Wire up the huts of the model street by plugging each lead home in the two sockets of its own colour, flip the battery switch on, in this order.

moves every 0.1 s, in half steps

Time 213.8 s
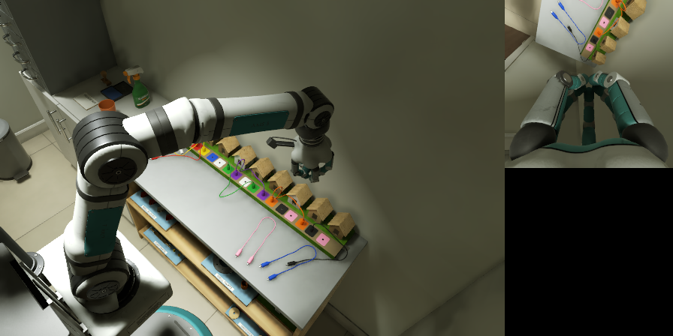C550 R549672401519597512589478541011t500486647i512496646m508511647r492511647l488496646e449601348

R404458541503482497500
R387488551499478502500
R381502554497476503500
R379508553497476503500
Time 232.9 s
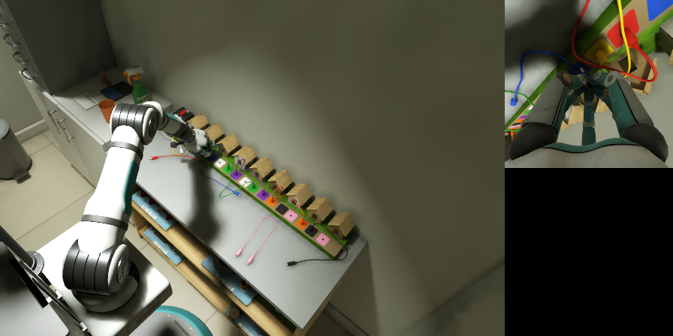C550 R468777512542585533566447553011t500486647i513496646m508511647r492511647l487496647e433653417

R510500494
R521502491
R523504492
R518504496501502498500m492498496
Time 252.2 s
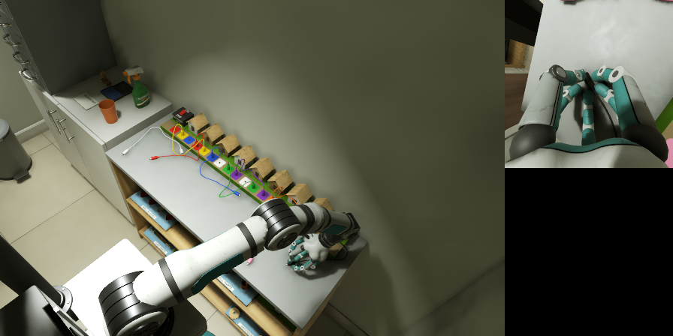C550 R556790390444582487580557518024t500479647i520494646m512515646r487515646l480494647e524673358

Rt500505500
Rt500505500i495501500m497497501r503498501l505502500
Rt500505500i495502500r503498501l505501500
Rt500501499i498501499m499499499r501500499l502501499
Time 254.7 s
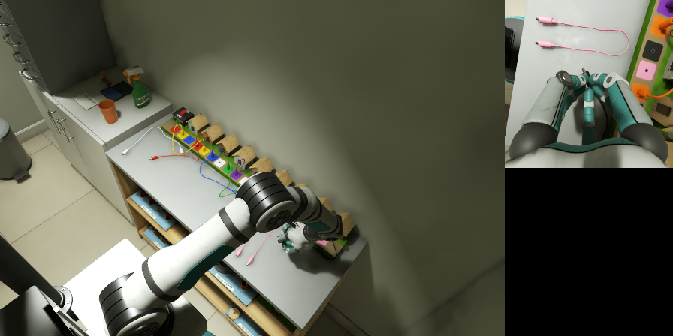C550 R545774404463587531592532522012t500486646i512496647m509512647r491512647l487496647e515641352

R457482571526518455500
R459484578518514447500m495499498r505497497
R464488582506500439500
R470492581494486434500m495499498
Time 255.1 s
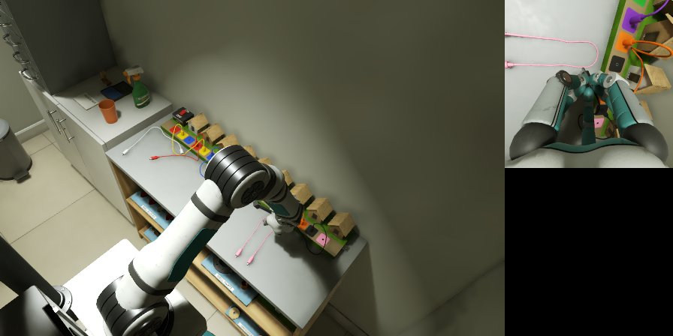C550 R538771421501591541598491520011t500486646i512496647m508511647r491511647l487496647e500628358

R481494565491480446500m495499498
R491496543491480463500
R500498531491482471500
R501500529493482473500
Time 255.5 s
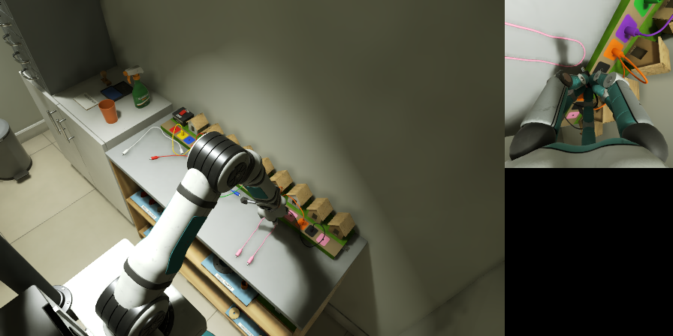C550 R537771431521591536588466534011t500486646i512496647m508511646r491511647l487496647e491627365

R499500529494484476500r506498497
R498500522496488482500
R502500515497492489500
R504502509496494491500r506499498
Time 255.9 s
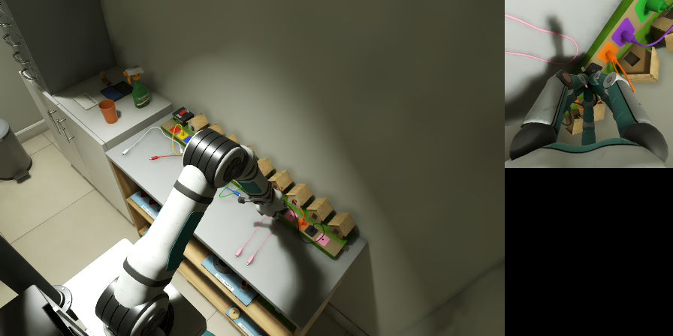C550 R537772435529589535580457543011t500486646i512496647m508511646r492510646l487496647e488629369

R504502507496496491500
R501500511496496493500
R501500511496496493500m494499499
R501502511496494491500
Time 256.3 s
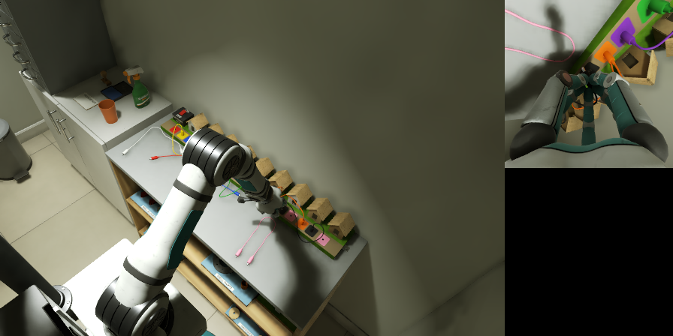C550 R538772438533588533575454547011t500486646i512496647m508511647r491511647l487496647e487630371

R503502511496494491500
R503502511498494491500r507499497
R503500511498496491500
R501502511498496491500m495499497
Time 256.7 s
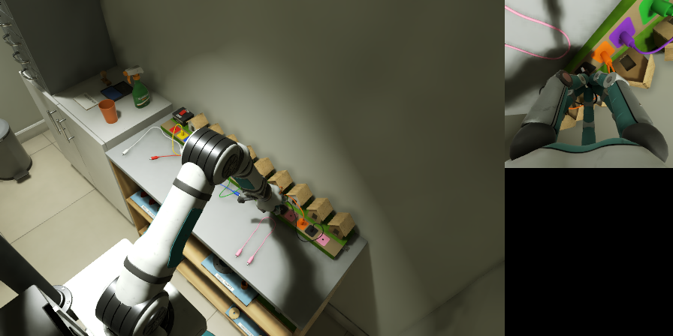C550 R539773441538586533570450551011t500486646i512496647m508511647r492511646l487496647e486632374

R510512517498496491500r507499498
R520524526498496491500
R517522523500498494500m494500498
R508510510
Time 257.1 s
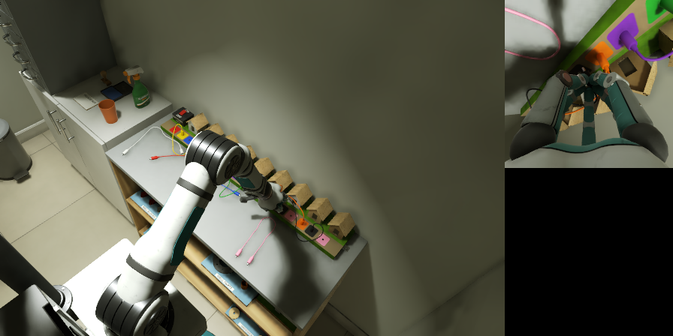C550 R542777446542585533566447553011t500486646i512496647m508511647r492511647l487496647e487638378

hold
R499496496
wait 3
R501498496
Rm493499497
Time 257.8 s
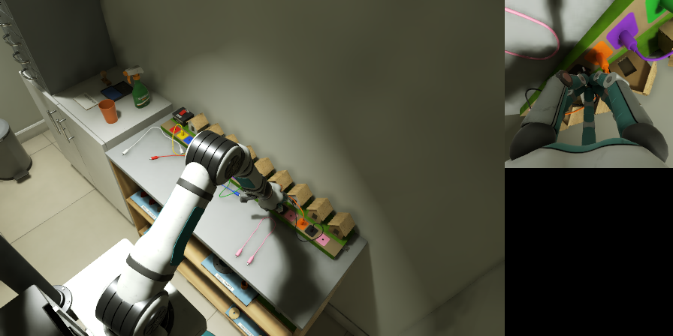C550 R542777446542585533566447553011t500486646i512496647m508511647r492511647l487496647e487638378

hold
hold
hold
R513500491493496494500
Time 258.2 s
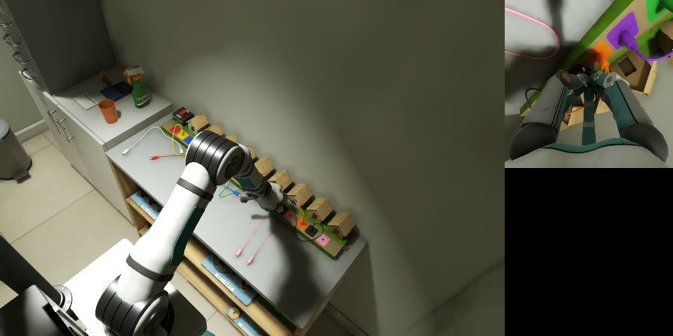C550 R542777446542585533566447553011t500486646i512496647m508511646r492511647l487496647e487638378

R524502488487492488500
R523504492
R517504498m492499498
R511504499
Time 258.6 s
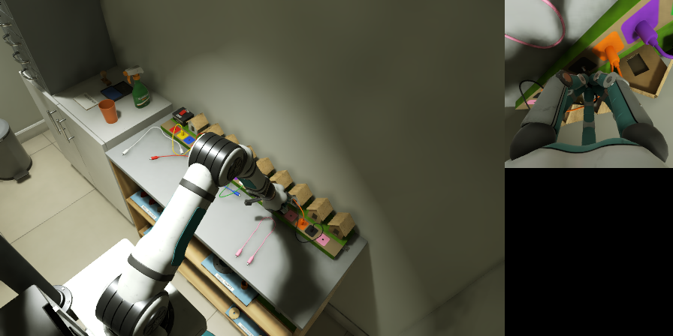C550 R547778445545584529562447558011t500486646i512496647m508511647r492511647l487496647e488640378

R507504498501500498500
R503502495504500493500
R500500494507500487500
R498500493510500486500r506499497
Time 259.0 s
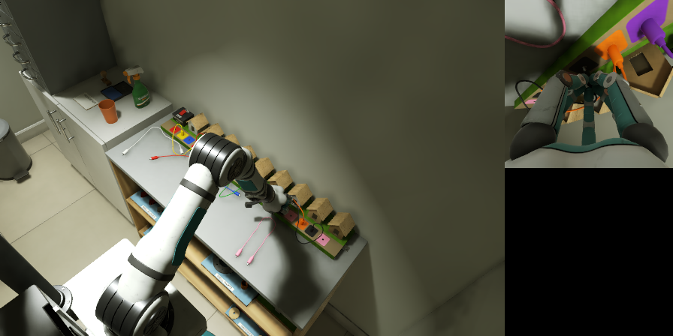C550 R547779444550580532558441556011t500486646i512496647m508511647r492511647l487496647e489641379

R496500493512500485500
R494502492517500482500m493499497
R490504491521500476500
R488506491521500475500
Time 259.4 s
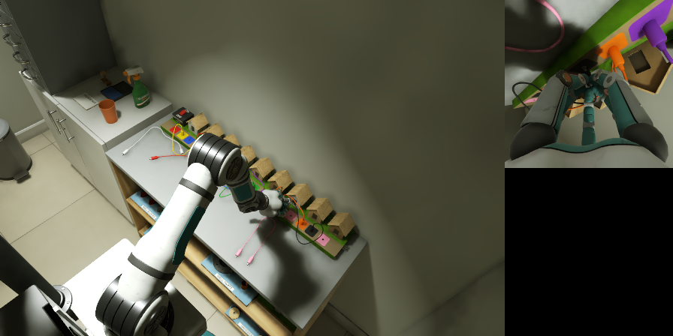C550 R546779443561568541548427548011t500486646i512496647m507511647r492511647l487496647e488643381

R488508491518500478500
R490508491
R490508491500500500500r507499498
Rm494497496r508498497
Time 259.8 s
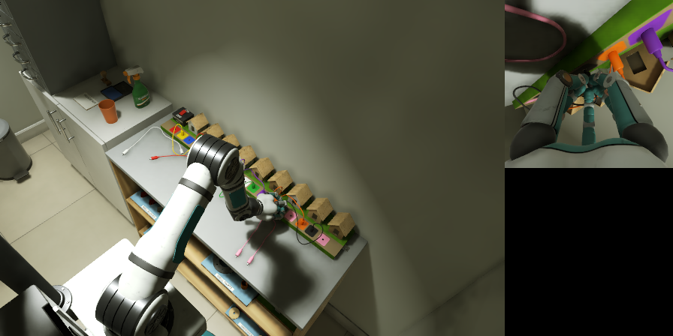C550 R544780442565561545543421544013t500486646i512496647m507513647r491512647l487496647e487646383

hold
Rm494496496r508497497
Rm494495497
Rr508496497
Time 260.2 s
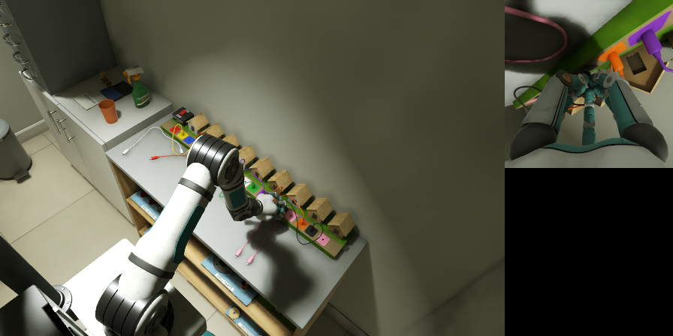C550 R544781442565561545543421544013t500486646i512496647m508513647r492512647l487496647e486646383

Rm494494497
R499502496497500503500
R499506496497500505500m493494496r507496496
R499510496494500507500r507496496
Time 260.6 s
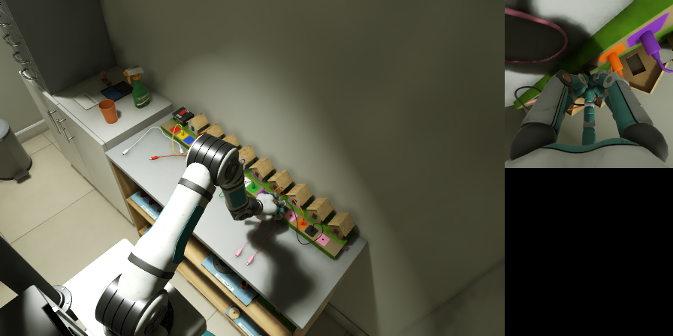C550 R544781442564563545545422545012t500486646i512496647m508512647r493512647l487496647e486646383

R500512494492500508500
R500514494494500509500r507495496
R500516494494502507500m493493495r507495496
R500518494r507494496
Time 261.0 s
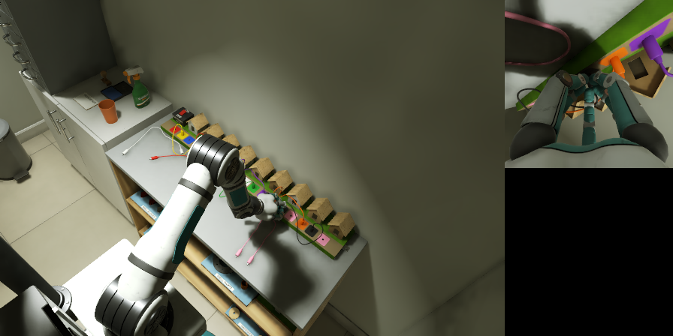C550 R543782442562566542547425547013t500486646i512496647m508513648r492513647l487496647e487646383

R501514496497500503500
R501514496m494491494r507493495
Rm494490494
Rr508492494
Rm495489494
Rr509492494
Rr509491494
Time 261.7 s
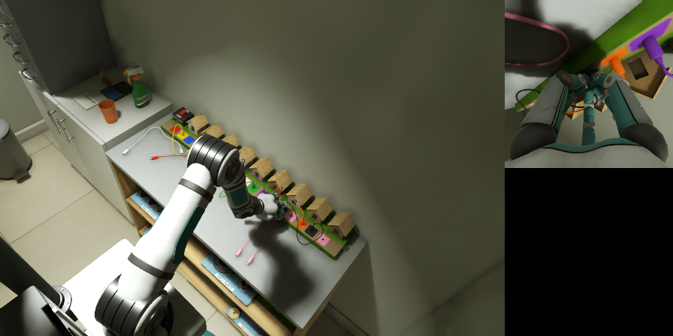C550 R544782442562566543547425547013t500486646i512496647m507513647r491513647l487496647e487646383

R496514491m495488494
R494514490
Rm495487493
R498514493r510490493
R500514494r510489493
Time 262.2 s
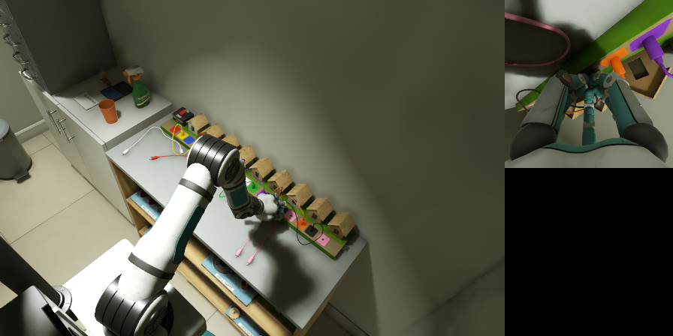C550 R544782442562566543547425546013t500486646i512496647m507513647r491513647l487496647e487646383

R501514496m496486492
Rm495486492r510489493
R501516496m495486493
R499516496m495486493r510490493
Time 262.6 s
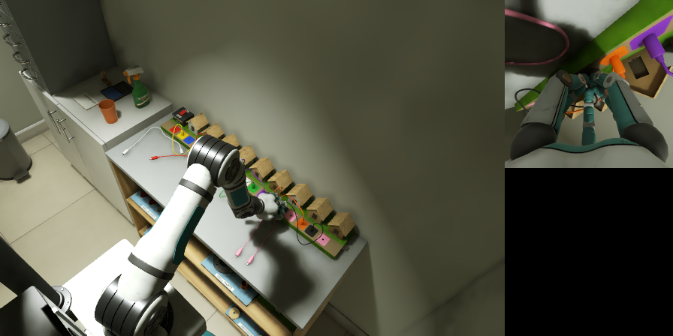C550 R544782443562565543547425546011t500486646i512496647m508511647r492511647l487496647e487646383

R498516493
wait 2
R498508493498500501500t500497500i504499499m497490493r508494493l497499500
R500500494501500498500t500493500i507498500m500493493r505498494l494498500
R501496496503500497500t500492500i508497500m501496494r503501494l493498500
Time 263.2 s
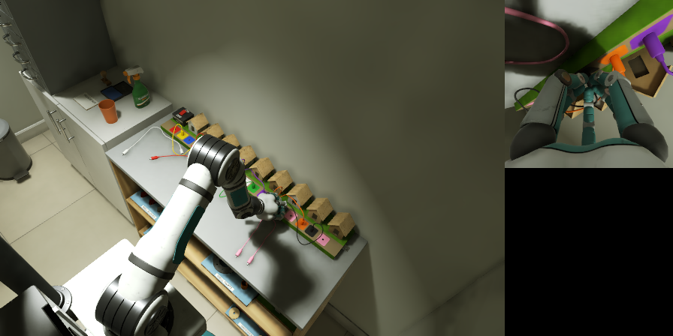C550 R544782443563564543546424546012t500484646i515495646m509510645r493509645l485495646e487646383

R499496496503500497500m501499495r501503496l494498500
Rm501501497r500505498
Rm502506502r499505501
Rm502508505r498505502
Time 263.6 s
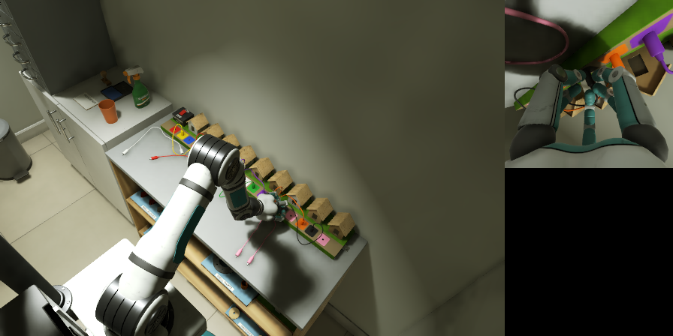C550 R544781442564563544545423545018t500478646i521493647m511510641r493513641l479493646e487646383

Rm502508505r496504504
Rr495503504
Rm501503502
Rr498501502
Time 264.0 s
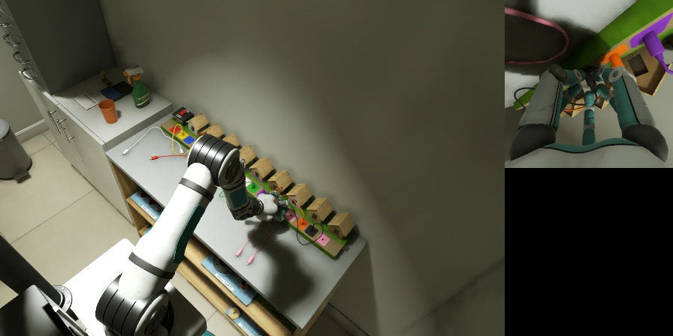C550 R544781442564563544545423545027t500478646i521493647m513517646r488517646l479493646e487646383

R491490487
R474476473497498503500
R460462456491494512500
R452456440485488527500
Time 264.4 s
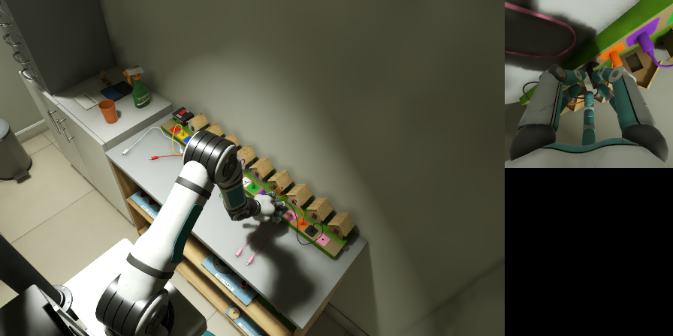C550 R539777438561567544547426548028t500478646i521493647m513518647r487518647l479493646e485639380

R457460437482488539500
R467470444480492546500
R477480455482498545500
R485486463483502541500
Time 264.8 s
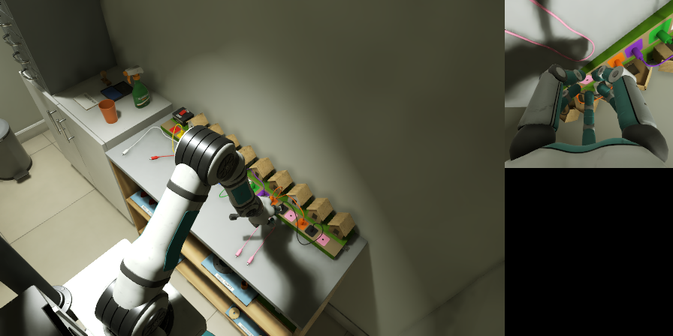C550 R531771426535586537562449559028t500478646i521493647m513518647r487518647l479493646e485625367

R490490468485506542500
R492492469483506543500
R492494467476500545500
R494496461467488547500
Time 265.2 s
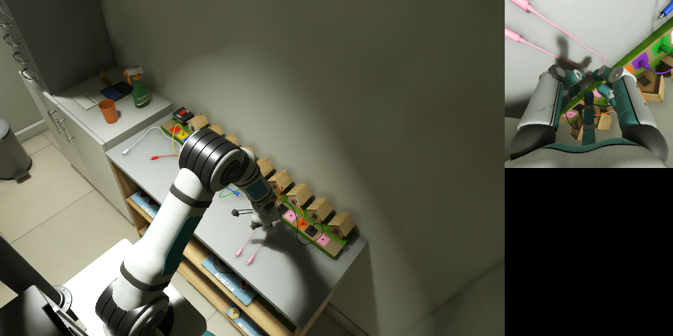C550 R528770419508597523575479563028t500478646i521493647m513518647r487518647l479493646e488623363

R496498462457478547500
R498500462448470542500
R497506464441466536500
R495512465438466531500
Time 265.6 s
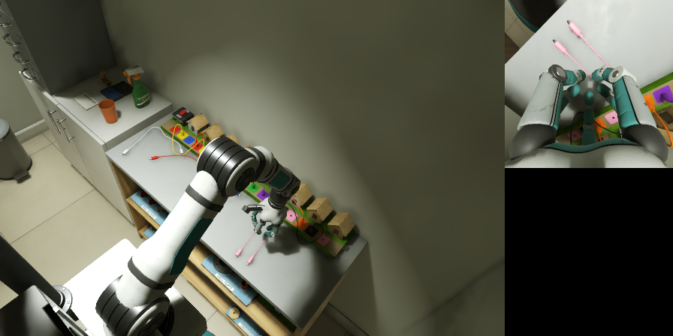C550 R526770411476596486561526575028t500478646i521493647m513518647r487518647l479493646e496634368

R492520467444472523500
R489528470457480516500
R490524477473490507500
R495512488489496503500
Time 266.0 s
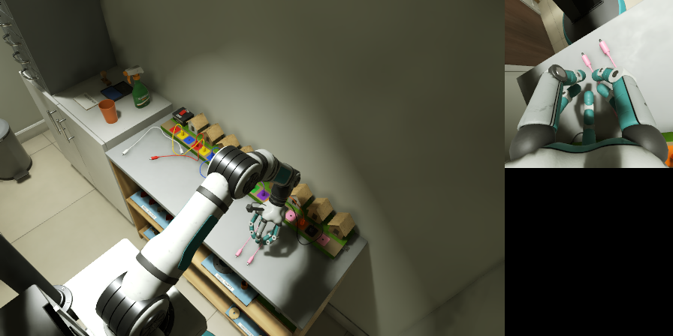C550 R524775404469582452545557569028t500478646i521493647m513518647r487518647l479493646e499650377

R499502496
hold
hold
hold
R492478506502500499500
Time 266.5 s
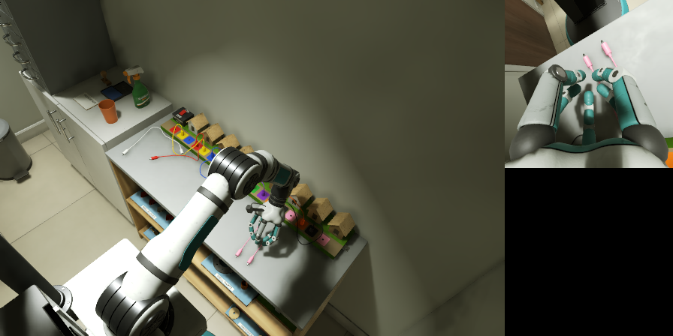C550 R524775404469582451544557569028t500478646i521493647m513518647r487518647l479493646e499651378

R481460516503500497500
R461472531503500497500
R449498538502500501500
R456522528499500502500
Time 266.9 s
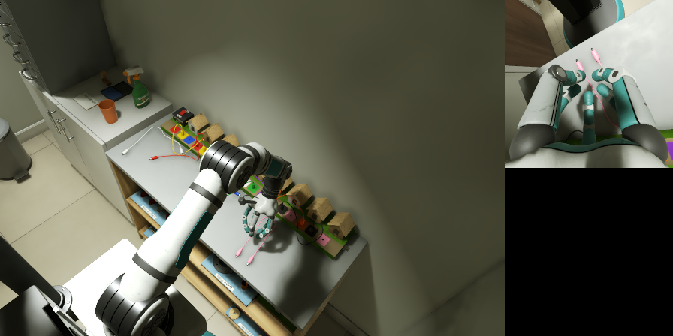C550 R516771410471583453545555570028t500478646i521493647m513518647r487518647l479493646e494647379

R471530507497500503500
R487522495
hold
hold
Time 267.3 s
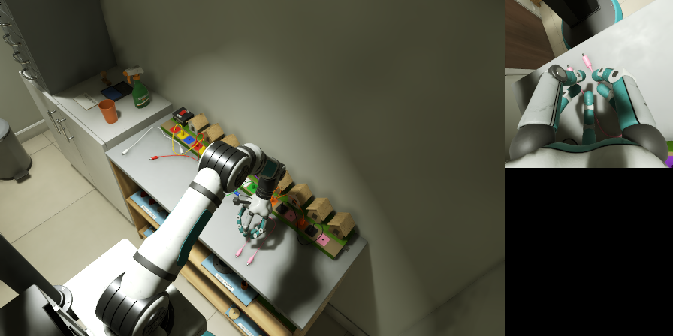C550 R513775411470582452544557569028t500478646i521493647m513518647r487518647l479493646e493650382

hold
R484520473
R468540448
R468548448500502500500
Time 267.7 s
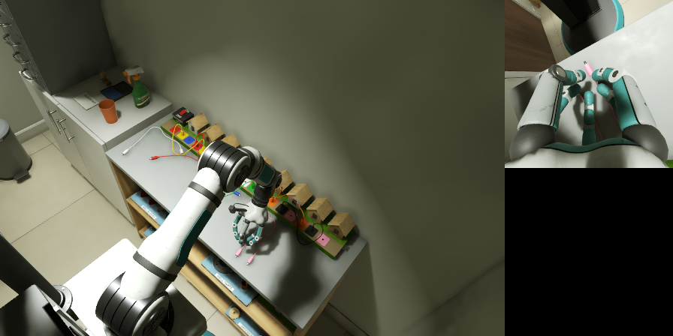C550 R508781405469582452544557569028t500478646i521493647m513518647r487518647l479493646e493650381

R479546463
R488544476
R493534486
R498522493
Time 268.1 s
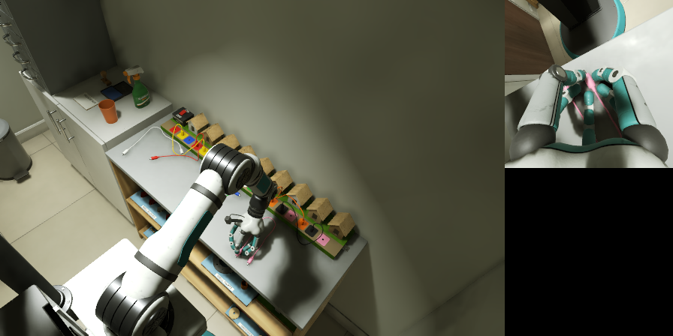C550 R506790401469582452544557569028t500478646i521493647m513518647r487518647l479493646e494653383

R499510498
R499504498
hold
Rm500503501r500503501
R499502496
Rt500501500i498501500m499502501r501502501l501501500
Rt500505500i495502500m497499501r503499501l504502500
hold
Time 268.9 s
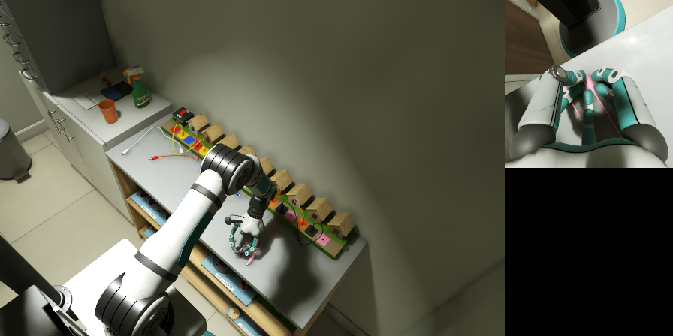C550 R506790401469582452545557569023t500479646i519494647m512515646r488515646l480494647e494654383

Rt500505500i494502500m498498501r503498501l505501500
Rt500505500i495502500m497498501r503498501l505501500
Rt500501500i498501499m500501500r501501500l501500499
Rt500502498i495502496m497498497r503498497l504501497
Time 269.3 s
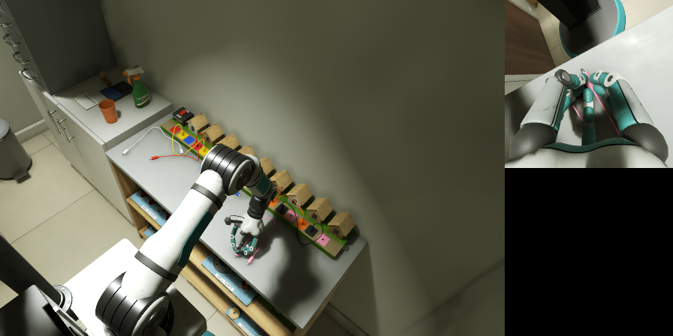C550 R506790401469582452545557569014t500485647i514496647m510512646r490512647l485495647e494654383

Rt500502498m497497497r503497497l504501497
Rt500504499i495501498m496496498r504496498l505502498
Rt500502499
Ri497501499
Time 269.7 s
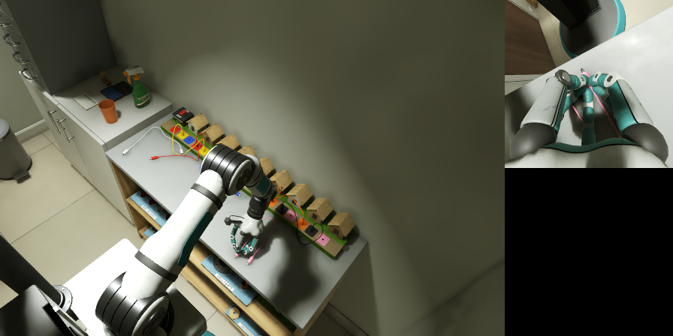C550 R506791401469582452544557569011t500487645i510497645m509510645r491510645l488496644e494654383

Rt500501499r504497498
Rl502501499
hold
hold
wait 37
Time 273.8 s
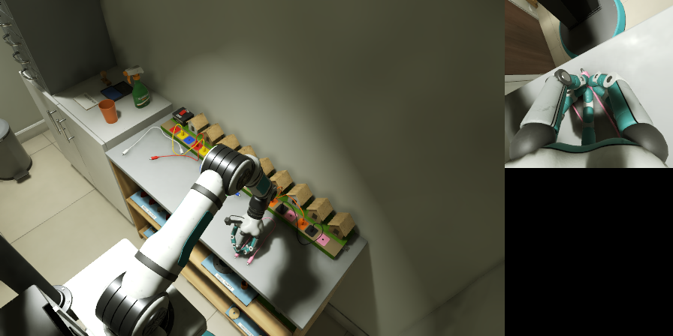C550 R506791401469582452544557569011t500487645i510497645m509510645r491510646l489496644e494654383

R501488498
R501476498
R503458497504504501500
R505446495512510501500
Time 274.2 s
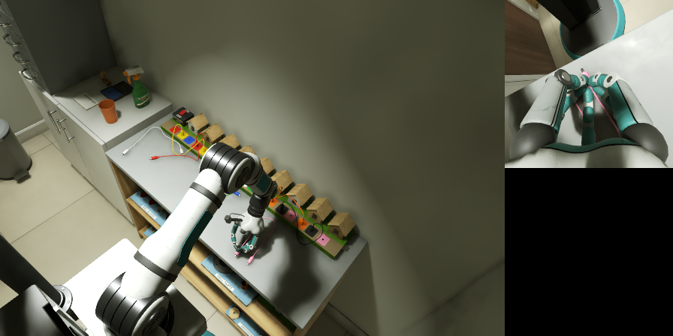C550 R506786401469582453545557569010t500487645i510497644m509510645r491510645l489496644e493650381

R514442495529528499500
R521446497546546500500
R531454506557560494500
R537464516558564484500
